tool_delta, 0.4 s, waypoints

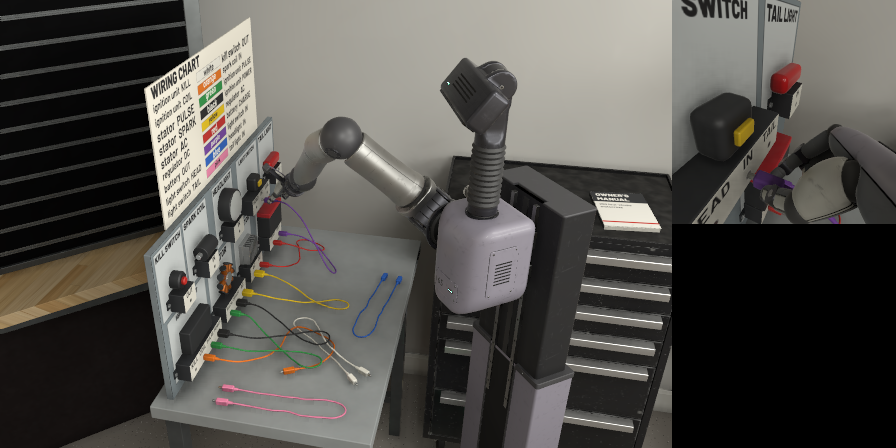R -184 887 1720, -64 75 17, 26 0 97, 0, tips 12 30 103, 14 49 105, 6 38 53, -8 36 47. Base. Camera 1122, 0 49 87, 100 1 0

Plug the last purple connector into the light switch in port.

R506495506496500505499t507533480i507466478r500500500 B500500500
